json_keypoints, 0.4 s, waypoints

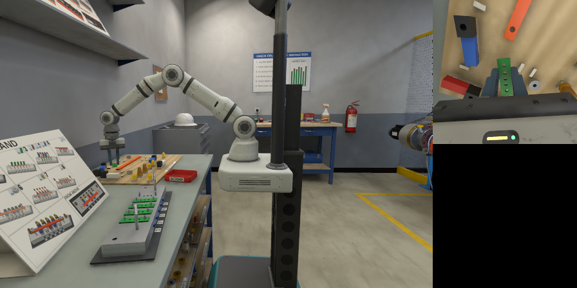R 702 48 63, 0 0 -100, -87 -50 0, 21. Base. Camera 89 1102 347, 9 -98 -18, -100 -9 -2
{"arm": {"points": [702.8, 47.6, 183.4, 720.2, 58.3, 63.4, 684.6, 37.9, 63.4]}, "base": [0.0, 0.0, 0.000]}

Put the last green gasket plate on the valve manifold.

{"arm": {"points": [601.8, 164.3, 227.7, 610.4, 176.8, 107.8, 592.7, 153.0, 107.7]}}
